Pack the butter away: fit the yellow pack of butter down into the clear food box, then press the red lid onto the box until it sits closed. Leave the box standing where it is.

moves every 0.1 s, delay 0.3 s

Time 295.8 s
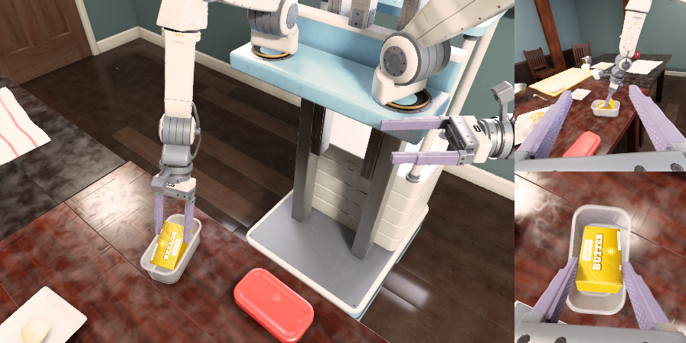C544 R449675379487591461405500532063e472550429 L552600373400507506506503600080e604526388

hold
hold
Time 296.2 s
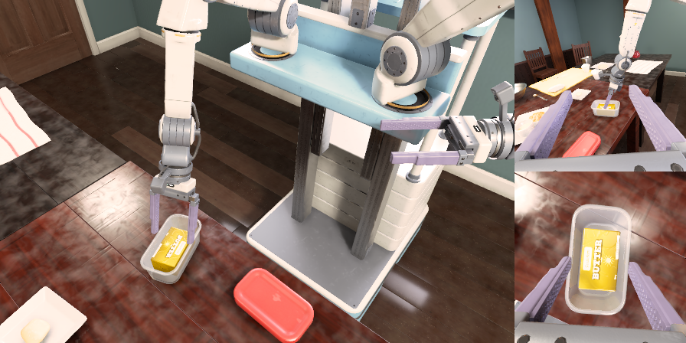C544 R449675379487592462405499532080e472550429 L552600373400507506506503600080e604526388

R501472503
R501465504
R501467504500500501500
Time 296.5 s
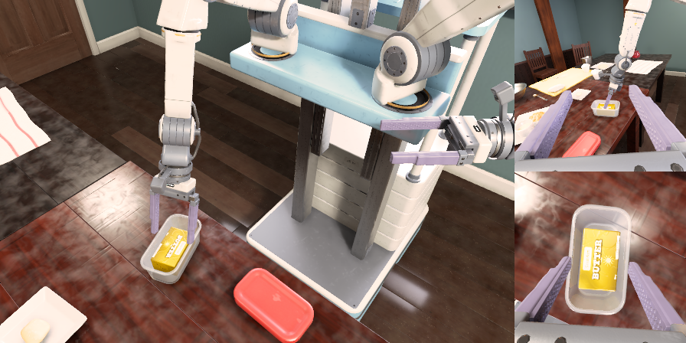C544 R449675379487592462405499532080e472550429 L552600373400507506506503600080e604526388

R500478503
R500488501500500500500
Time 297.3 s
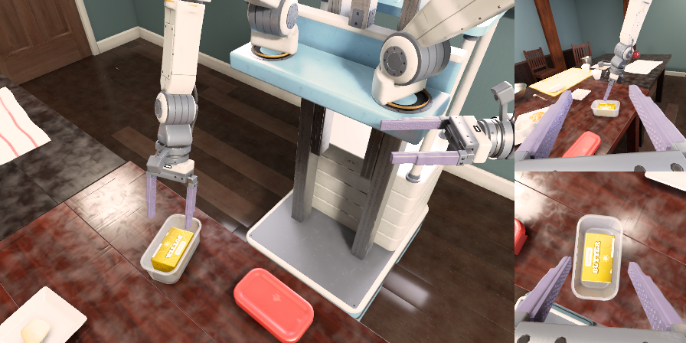C544 R449663380486591462405499532080e475540434 L552600373400507506506503600080e604526388

R512503495502503499460 L485508473503491505460
R520504491503505499500 L476515458504486506500
R523505489503506499480 L471520450505483506478
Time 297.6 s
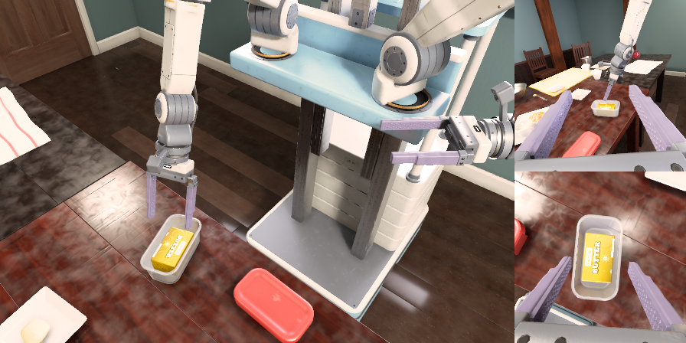C544 R449663380486591462405499532080e475540434 L552600373400507506506503600080e604526388

R524505488502507499500 L471524450505482505500
R522505489502507499500 L473526454506482503500
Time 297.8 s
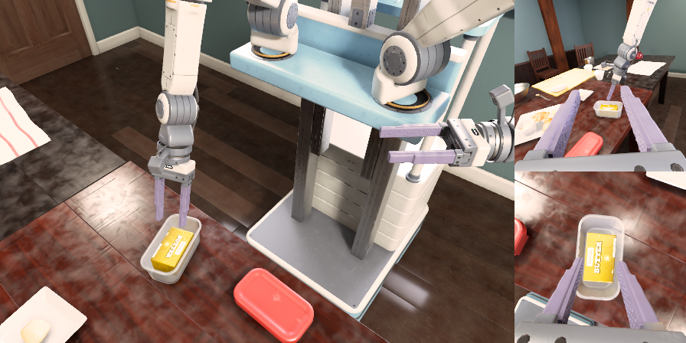C544 R450663380486592463406499533040e476540434 L550601369400505502502502600042e604527385

R522504490502506500480 L475529458506482501480
R524504489502507500500 L475536458507481499500
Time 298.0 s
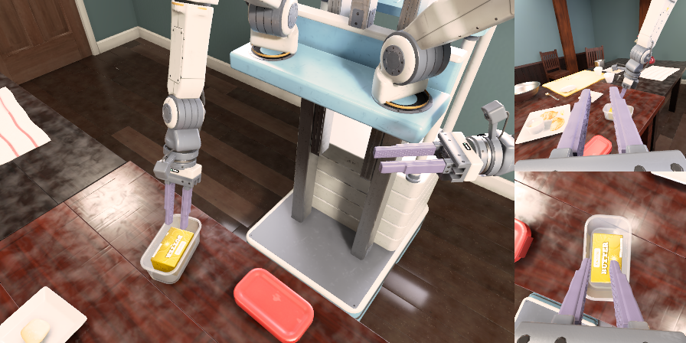C544 R454664378485592465407499536020e479541432 L545604362400501494494500600019e602531380

R526505488501507501500 L474545457508480498500
R528506486501508501500 L475553458509479495500
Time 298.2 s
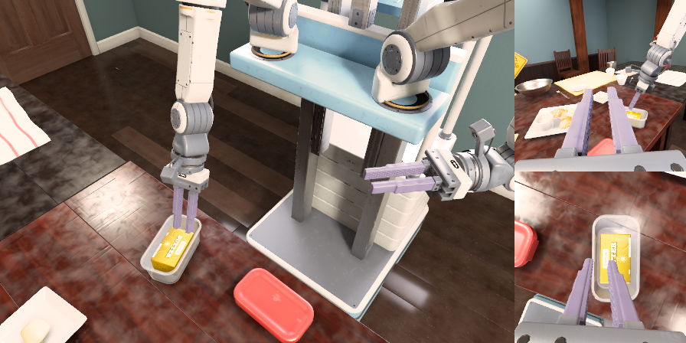C544 R457665376485593466408499540020e481542430 L541608354401499484484496599020e600536374

R528506486500508502500 L477559463509479493500
R528505485499509502500 L481564470509479490500
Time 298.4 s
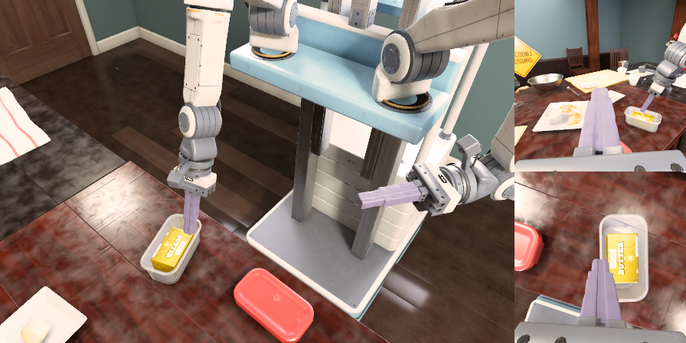C544 R461666374483593468410499543000e484542428 L537613347403500474474493596000e597540369

R528505486498509503500 L484568476509480488500
R527505486497508503500 L489570483509481486500
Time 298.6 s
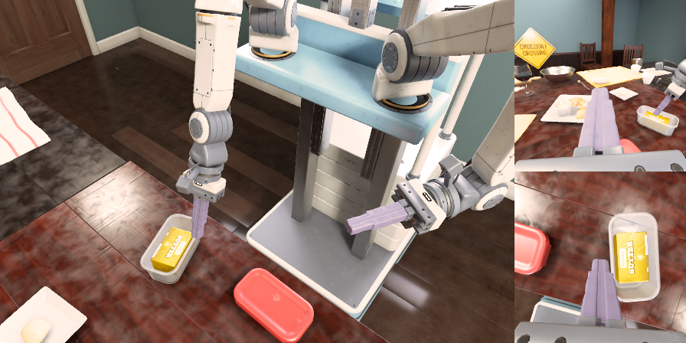C544 R466667372482593470412498547000e488543426 L532621340407502464464488592000e592546363

R526505486497508503500 L493570490509482485500
R526505486496508502500 L497571496508483484500
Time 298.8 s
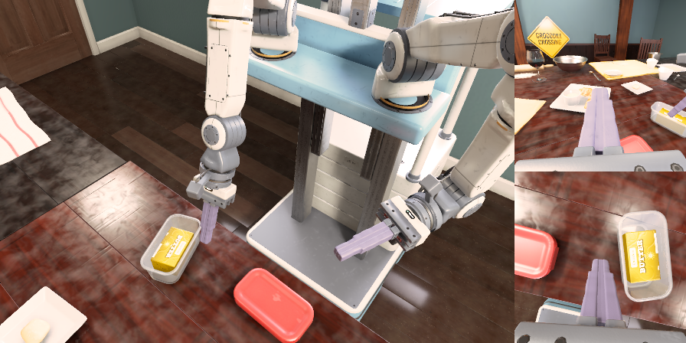C544 R470667370479593470414497551000e492545424 L529631334412509454453486587000e586552359

R524508487496508502500 L500571500507484483500
R521515489497506502500 L501569502506487484500
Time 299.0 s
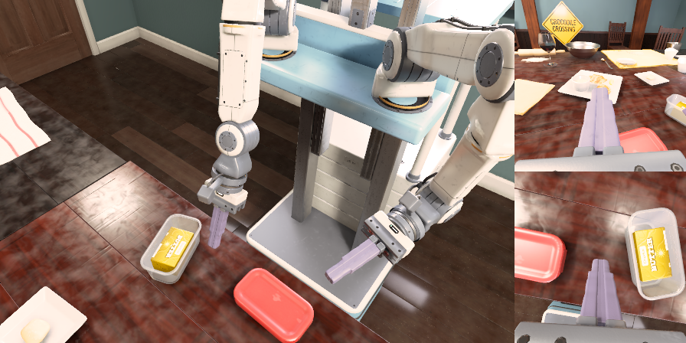C544 R475668367476592470417496555000e496546422 L527642331418517445443485581000e579559355

R516523492499505502500 L502564502504491487500
R510528495501503501500 L502553501503495491500
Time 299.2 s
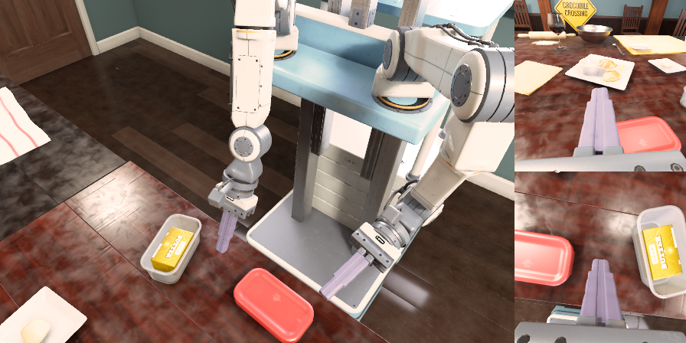C544 R479669365473591470419496559000e500547421 L526654330426527439434487574000e572565353

R505528498 L501541501
R502519500 L500524501
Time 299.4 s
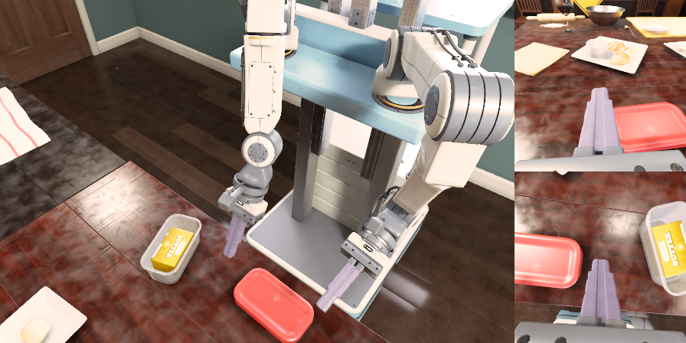C544 R483671363471591469422496562000e503550419 L526665330434536434427490568000e565572352

R500510500501500500500 L500512501
R500503500
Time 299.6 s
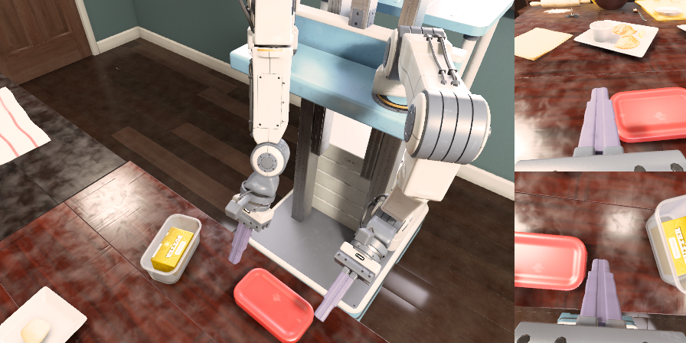C544 R485676362470590470423496564000e505554417 L526675330438541432424494565000e561579352

hold
hold
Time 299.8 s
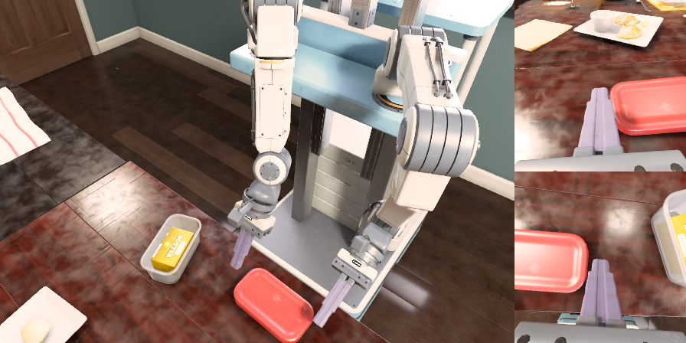C544 R485680362469591471424495564000e506557415 L526680330440542432424495565000e559584351

R500502500 L500501500
R500510500 L500509500500499500500
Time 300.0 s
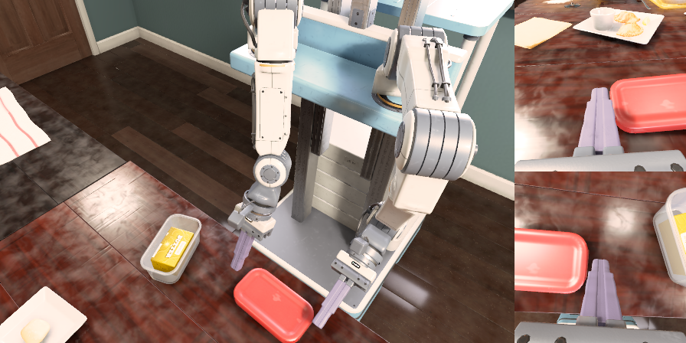C544 R485680362469591471424495564000e506558415 L526681330440542432424495565000e559585351

R500519499500499501500 L500519501
R501524498 L499523502
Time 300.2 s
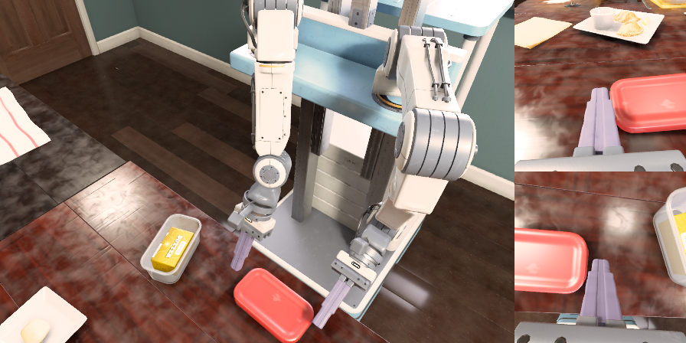C544 R485680362469591471424495564000e506558415 L526681330440542432424495565000e559585351

R502522497 L498522503
R504515497 L497514503
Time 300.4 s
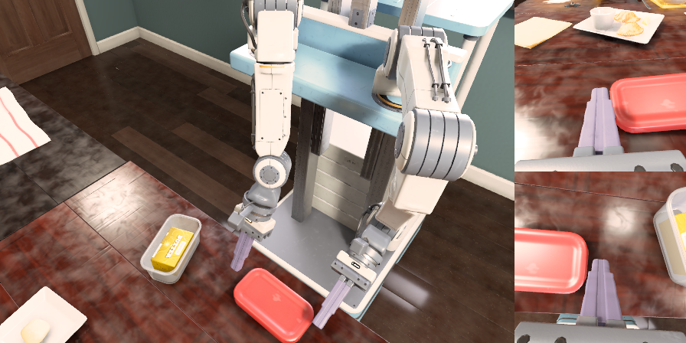C544 R485681362469591471424495564000e506559415 L526682330440542432424495564000e559585351

R505507496 L496507504
R505502496 L496502504
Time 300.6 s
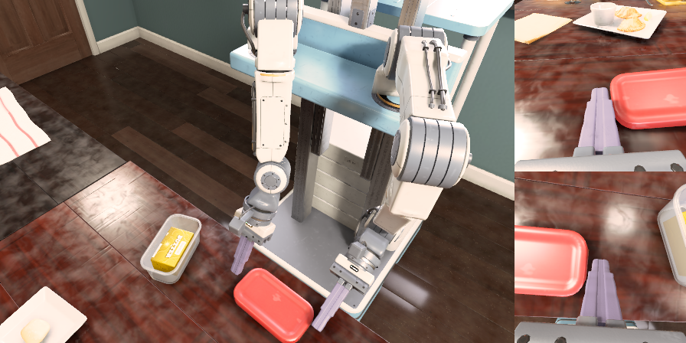C544 R485685362469591471423494564000e506562413 L526686330440542432423495564000e559589351

R504500497 L496500503
L498500502
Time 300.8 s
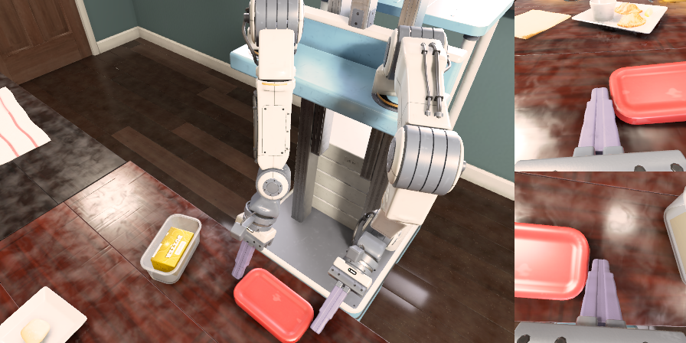C544 R486688361469590471423494564000e506565412 L526689331440542432423495564000e558592351

hold
hold
